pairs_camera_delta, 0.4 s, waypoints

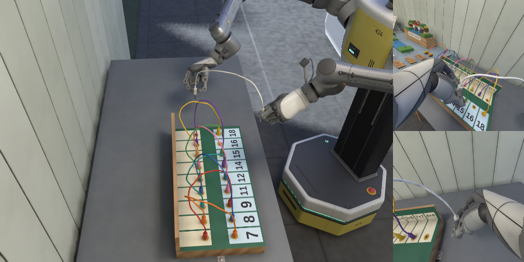R -6 -158 1449, -14 99 1, -98 -14 14, 2, tips 17 37 122, 19 62 124, 7 48 70, -11 46 62. L 212 -60 1175, -57 21 79, 59 -57 57, 2, tips 17 -37 122, 19 -62 124, 7 -48 70, -11 -46 63. Base. Camera 1056, 0 -71 -71

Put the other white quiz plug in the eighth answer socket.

R: position x=-7 y=+43 z=+5 rotation rx=+0.0 ry=+0.1 rz=-0.1 grip=-2 thumb thumb_x=+0 thumb_y=+6 thumb_z=-2 index index_x=+1 index_y=-5 index_z=-2 middle middle_x=+0 middle_y=+0 middle_z=+0 ring ring_x=+0 ring_y=+0 ring_z=+0 | L: position x=+2 y=+64 z=+58 grip=-2 thumb thumb_x=+0 thumb_y=-5 thumb_z=-2 index index_x=+1 index_y=+5 index_z=-2 middle middle_x=+0 middle_y=+0 middle_z=-1 ring ring_x=+0 ring_y=+0 ring_z=+0 | base forward=+0 left=+0 turn_left=+0.0
